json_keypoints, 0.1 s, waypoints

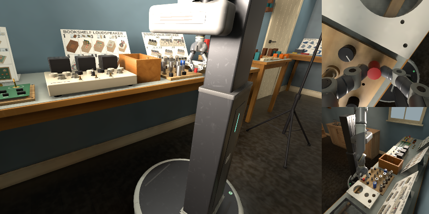R 264 -439 871, 0 0 -100, -99 -16 0, 18, tips 0 -24 175, 30 119 162, 0 18 178, -30 114 166. Base. Camera -289 625 1086, 57 -71 -41, -77 -64 4
{"arm": {"points": [263.6, -439.1, 990.6, 282.3, -436.1, 870.6, 244.7, -442.3, 870.6], "thumb": [0.0, -23.9, 175.2], "index": [30.3, 118.9, 161.9], "middle": [0.0, 17.5, 177.7], "ring": [-30.3, 114.3, 165.7]}, "base": [0.0, 0.0, 0.000]}

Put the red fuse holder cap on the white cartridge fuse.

{"arm": {"points": [263.6, -437.9, 1066.6, 275.1, -435.9, 946.6, 251.7, -439.8, 946.6], "thumb": [0.0, -6.1, 168.0], "index": [30.3, 106.3, 170.2], "middle": [0.0, -11.4, 163.9], "ring": [-30.3, 109.0, 169.8]}, "base": [0.0, 0.0, -0.001]}
